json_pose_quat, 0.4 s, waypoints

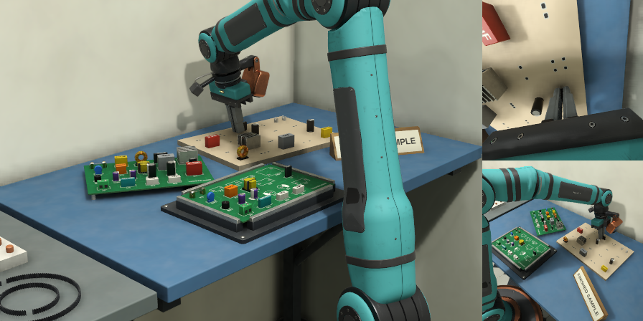R 662 -300 26, -5 -22 -98, 98 -22 0, 5. Base. Camera -585 1161 601, 61 -72 -33, -77 -64 -1
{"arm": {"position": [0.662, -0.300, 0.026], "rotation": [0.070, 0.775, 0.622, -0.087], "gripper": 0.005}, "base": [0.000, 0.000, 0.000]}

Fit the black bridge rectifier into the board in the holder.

{"arm": {"position": [0.663, -0.297, 0.024], "rotation": [0.147, 0.758, 0.609, -0.183], "gripper": 0.000}}
